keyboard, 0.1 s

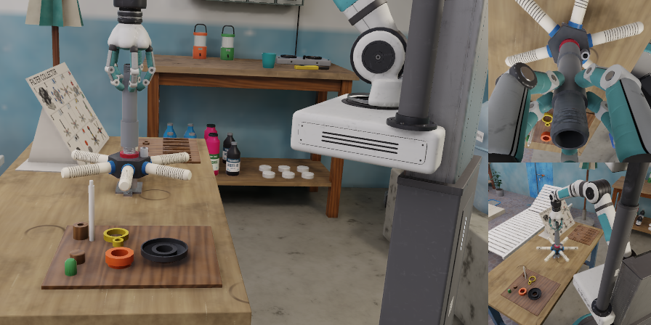R -272 217 1425, 0 100 0, 85 0 -52, 30, tips 0 -23 146, 22 -7 146, 14 19 146, -14 18 146, -22 -7 146. Base. Camera 482, 2 27 96, 100 -6 0

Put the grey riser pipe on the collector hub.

> f3 e1 x15
